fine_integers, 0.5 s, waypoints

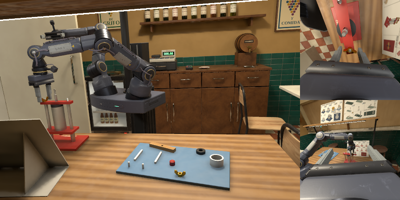R 272 -356 559, 70 71 -7, 71 -71 -3, 110. L 561 -60 247, 0 0 -100, 99 16 0, 50. Base. Camera 1171 990 491, -80 -55 -25, -55 83 -5
27177,-35584,55878,-18275,-7297,-16854,11000,56077,-6046,24666,20325,23920,51,4979,0,0,0

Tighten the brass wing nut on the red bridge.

27204,-35608,55873,-18273,-7313,-16868,11000,56043,-6038,24614,11439,29244,87,4979,15,-19,-5
